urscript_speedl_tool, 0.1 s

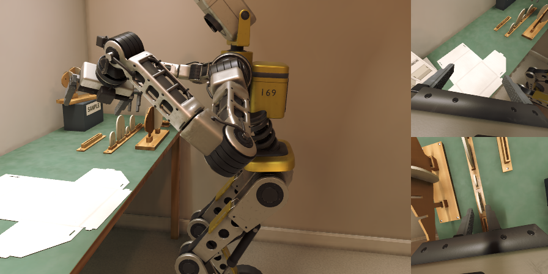R -321 331 1575, -4 94 -34, -99 0 12, 27. L -264 167 826, -50 65 57, 85 27 45, 110. Base. Camera 443, 1 28 96, 100 -4 0

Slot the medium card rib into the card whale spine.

speedl(in_tool([-0.036, -0.001, 0.071, 0.00, 0.00, 0.00]), a=5) # right
rq_move(211) # right
speedl(in_tool([0.000, 0.000, 0.000, 0.00, 0.00, 0.00]), a=5) # left
rq_move(0) # left
set_base([0.000, 0.000, 0.00])
